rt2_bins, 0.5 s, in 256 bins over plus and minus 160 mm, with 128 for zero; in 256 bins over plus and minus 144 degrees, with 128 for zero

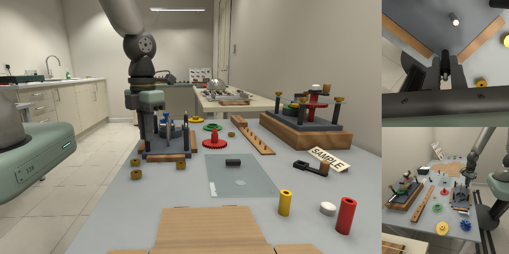R 361 103 862, 0 0 -100, 70 -71 0, 13. Base. Camera 451 -409 1029, 5 96 -28, 100 -6 -1

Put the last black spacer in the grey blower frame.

0 128 128 128 128 128 128 199 128 128 128
